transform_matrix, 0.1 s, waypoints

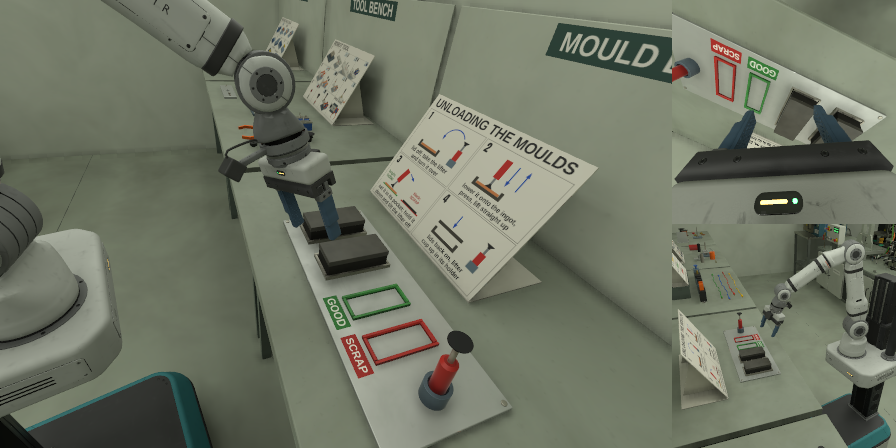R 488 -199 140, 26 -21 -94, -22 94 -27, 78. Base. Camera 256 -567 452, 49 65 -58, 83 -54 9
matrix: -0.939 -0.221 0.263 0.488 -0.279 0.937 -0.211 -0.199 -0.200 -0.272 -0.941 0.140; gripper: 0.078
base: 0.000 0.000 0.000

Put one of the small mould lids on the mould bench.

matrix: -0.908 0.126 0.399 0.545 0.091 0.990 -0.106 -0.188 -0.409 -0.060 -0.911 0.114
base: 0.001 0.000 0.000
